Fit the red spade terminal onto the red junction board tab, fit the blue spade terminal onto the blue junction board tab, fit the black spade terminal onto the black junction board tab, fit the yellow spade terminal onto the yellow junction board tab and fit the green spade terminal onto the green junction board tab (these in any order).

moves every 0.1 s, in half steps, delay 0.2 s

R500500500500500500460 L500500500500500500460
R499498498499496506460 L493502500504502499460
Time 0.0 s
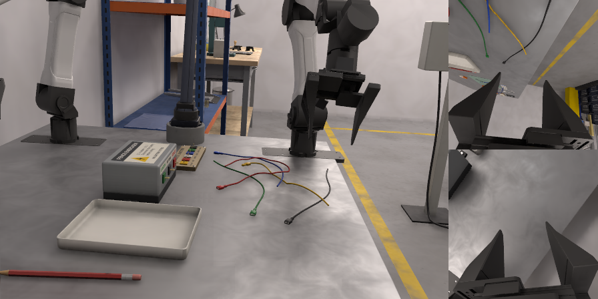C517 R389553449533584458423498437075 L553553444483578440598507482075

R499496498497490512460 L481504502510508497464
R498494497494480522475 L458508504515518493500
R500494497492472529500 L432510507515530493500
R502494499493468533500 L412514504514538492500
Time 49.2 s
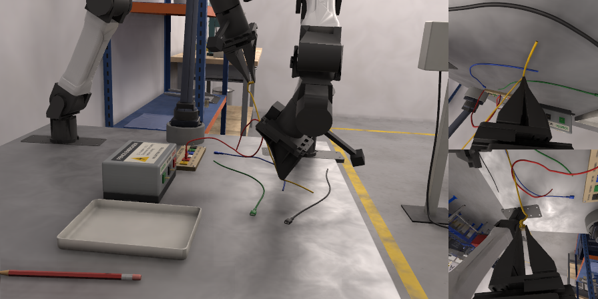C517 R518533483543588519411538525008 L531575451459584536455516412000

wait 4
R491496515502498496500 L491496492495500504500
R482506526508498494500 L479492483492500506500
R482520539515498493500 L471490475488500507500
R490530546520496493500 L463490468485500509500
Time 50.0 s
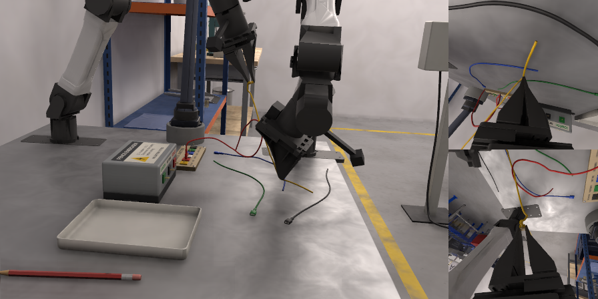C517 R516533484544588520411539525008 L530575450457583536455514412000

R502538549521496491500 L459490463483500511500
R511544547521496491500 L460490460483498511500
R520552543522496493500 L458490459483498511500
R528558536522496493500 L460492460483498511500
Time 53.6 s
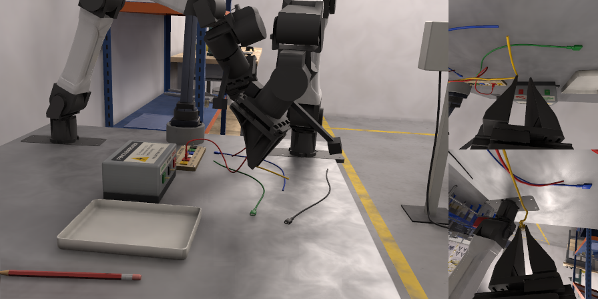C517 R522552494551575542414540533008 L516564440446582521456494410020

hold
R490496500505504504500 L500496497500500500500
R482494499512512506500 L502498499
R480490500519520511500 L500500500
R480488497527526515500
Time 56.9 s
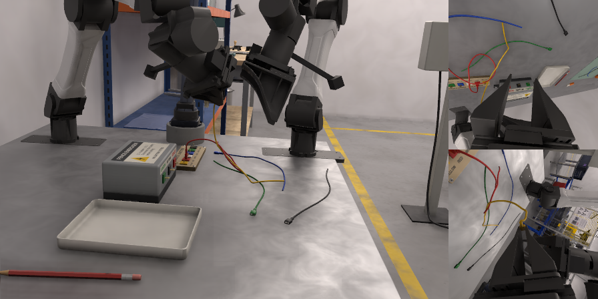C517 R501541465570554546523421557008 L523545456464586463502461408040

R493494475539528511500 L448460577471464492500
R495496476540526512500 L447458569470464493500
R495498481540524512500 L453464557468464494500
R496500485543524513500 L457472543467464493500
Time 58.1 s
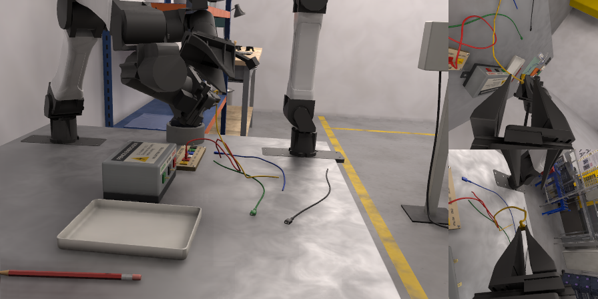C517 R500539459578540549553417483008 L505535474511557419540423451040

R509500511510500503500
hold
hold
hold
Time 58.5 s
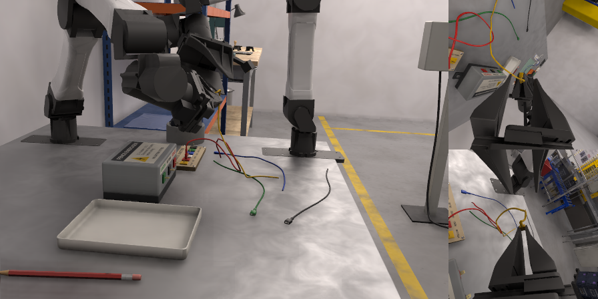C517 R501540460577538550556421474008 L504535474514556418541422454040

L491496495497500500480
L484496492
L474494489500500500500
L469494486500500500500
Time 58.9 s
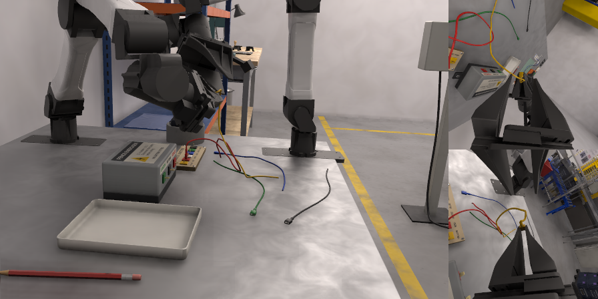C517 R501540460578538550556421474008 L504535473514555418541421454020

L467494480
L471500475
L484506469497500500500
L496512468
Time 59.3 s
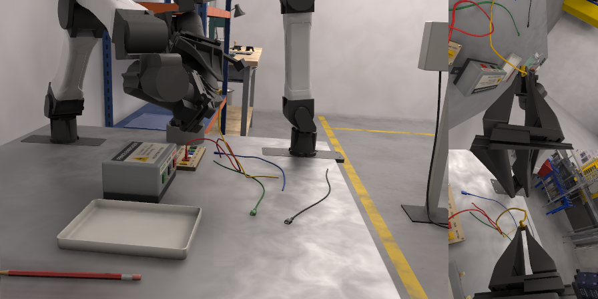C517 R501539460578538550556421474008 L499534471514556418541421454020

L504516469
L508516474
L510512480
L509508485
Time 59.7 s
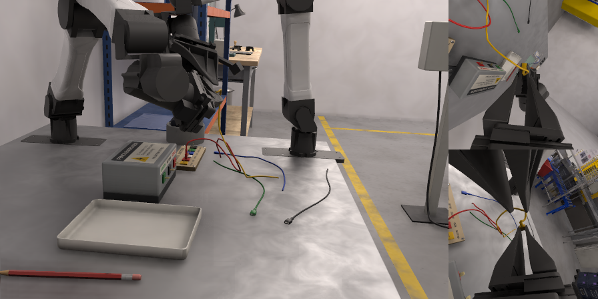C517 R501539460578538550556421474008 L498537466514555418541421455020

hold
hold
hold
R501500502 L504502495501498502500
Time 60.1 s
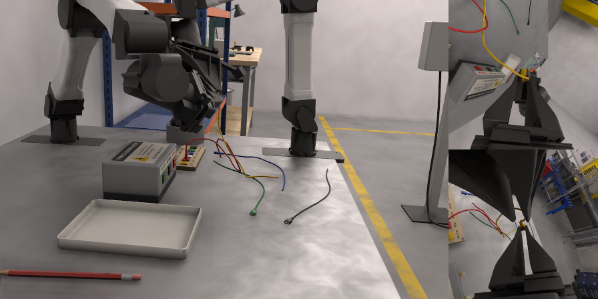C517 R501539460578538550556421474008 L499538464514555418541421454020

R500500500500500500500 L504504492502496503489
L505504494
L503504498502498503500
L502502499
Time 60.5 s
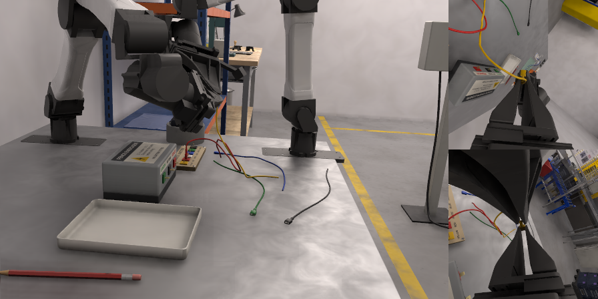C517 R501540460578538550556421474008 L500538463515556418543422454008

L500502497501500502500
L498508494
L494512489502500499500
hold
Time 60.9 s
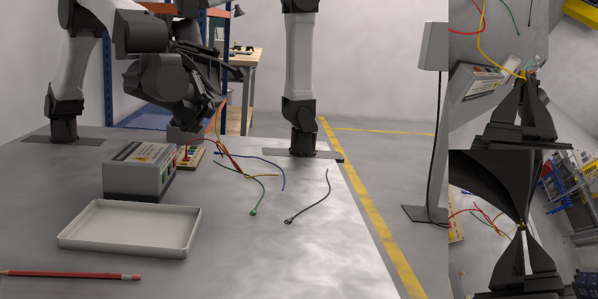C517 R501540460578538550556421474008 L500539462515556418543422454008

R501496504 L495508494
R501488514506496498500 L498506491499498498500
R503480523509496498500 L499506488496498498500
R504478525509496498500 L500504487
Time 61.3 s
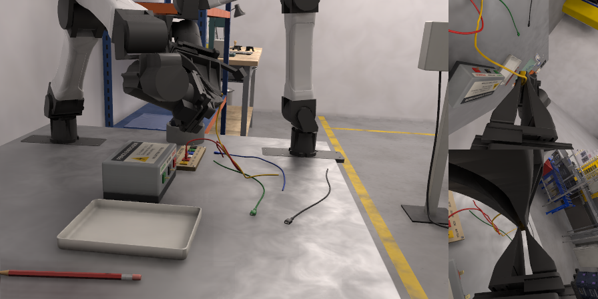C517 R501540460578539550556421475008 L499539462515556419542422454008

R504478525
hold
hold
L498504491496496501492
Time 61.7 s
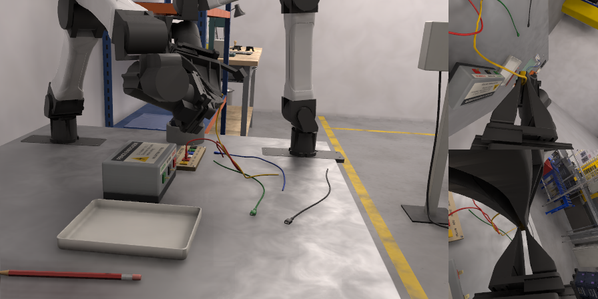C517 R501540460578538550555421475008 L500539461516556419541421454008

hold
hold
hold
hold
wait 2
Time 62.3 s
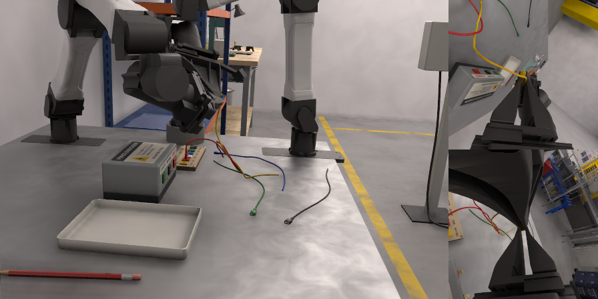C517 R501540460578539550556421475008 L500540461516556419542422454006

L499500488
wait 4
R501486514506496498515 L499500496497498500500
R500496503502500499500 L499500498500500500500
R500498500 L500500500
R500498500
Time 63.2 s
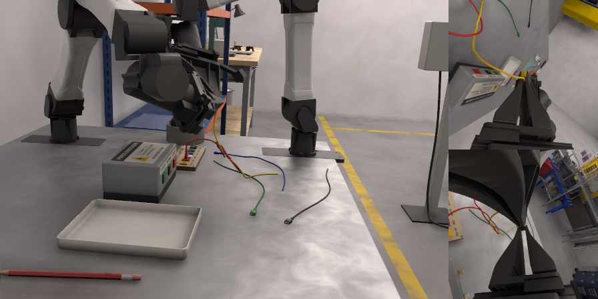C517 R501540460578539550556421475021 L500540462516556419542422454004

hold
R498496501500500500500
R491494492494502502500
R483494485488506507500
R470494478477508513500
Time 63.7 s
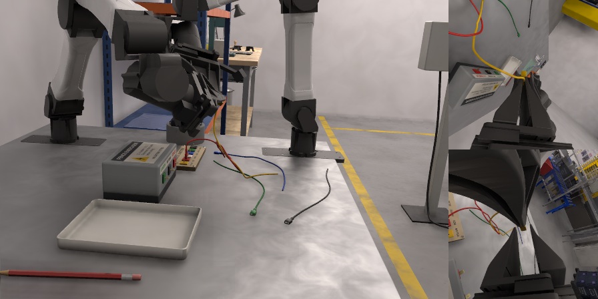C517 R501540459578539549556421475023 L500540462516556419542422454004

R460494478465510517500
R448498485460512520500 L501496502507502500500
R438504492460514523500 L501494504516504498500
R426510499461516525500 L500496507528508496500
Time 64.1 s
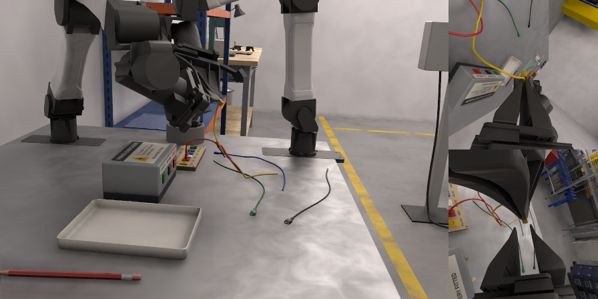C517 R496540456577551539561422483023 L500540462516556419542422454004

R416514506464518525500 L497498510535512496500
R404518516464520525500 L494504512539516495500
R397518521467522526500 L490508513540518497500
R393520524467524526500 L485514514542520498500
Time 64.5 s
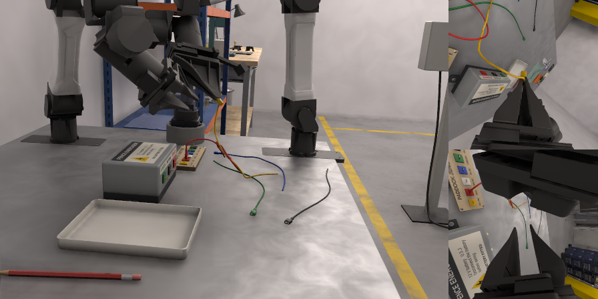C517 R484542456571568518570429493023 L500540463514568428537429440004

R393520524467526526500 L480516513540522502500
R392520527468526527500 L478522514540526502500
R395520528468524527500 L475528517538526504500
R401520526468524527500 L475532517536528505500
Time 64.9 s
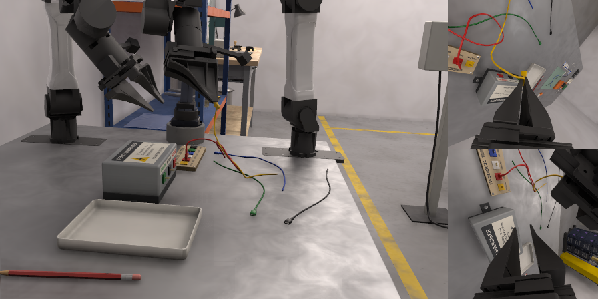C517 R464545460559580491580440496023 L497543465506585448526448419004

R408520525468522527500 L473536518535530506500
R423516521469516529500 L473538518535530509500
R437514520468512530500 L473540518533532510500
R454510513468508527500 L472536519531532514500
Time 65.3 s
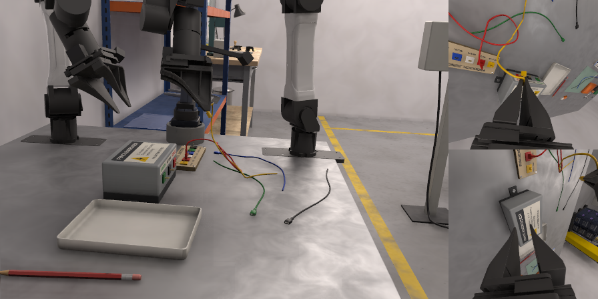C517 R450548463546584471587451495023 L493548468496593464515465408004

R469506509470502523500 L472534519528532516500
R482502503476500518500 L474532515527532519500
R490502500483500513500 L475530514526532521500
L479530511524532525500
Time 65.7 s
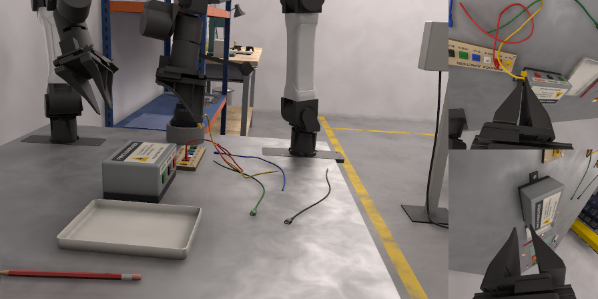C517 R442549465531583453594465500023 L488555472482597486497485401004

L480530510522532526500
R500500500 L486530508520530530500
L488528507518528529500
L492526506515526529500
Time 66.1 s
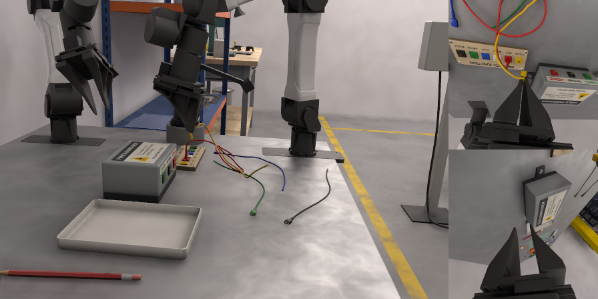C517 R442549465528582450595468501023 L484560473469595502482496402004

L494522505512522526500
L497520502507516520500
L500518503504510512500
L501514502
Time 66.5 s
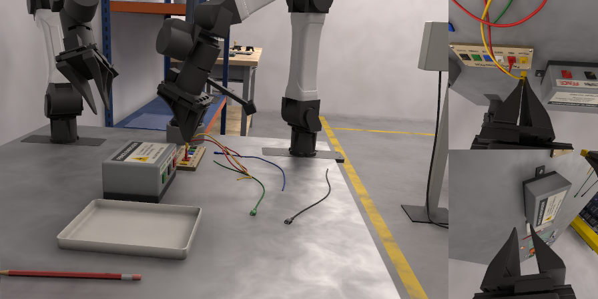C517 R442549465528582450595468501023 L483564474455588515468500405004

hold
L500500500500500503500
hold
hold
